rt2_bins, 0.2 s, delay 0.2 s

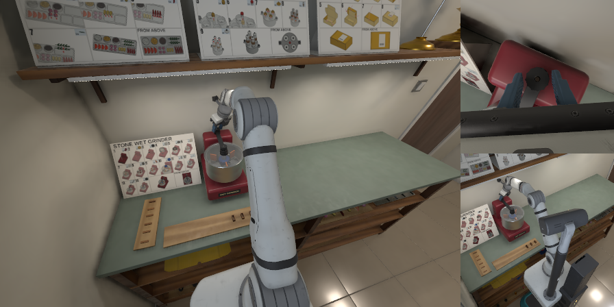R 783 -15 279, 40 21 -89, 47 -88 1, 41. Base. Camera 6 127 731, 75 -21 -63, -27 -96 0

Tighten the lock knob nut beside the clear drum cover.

0 128 128 127 128 128 177 209 128 128 128
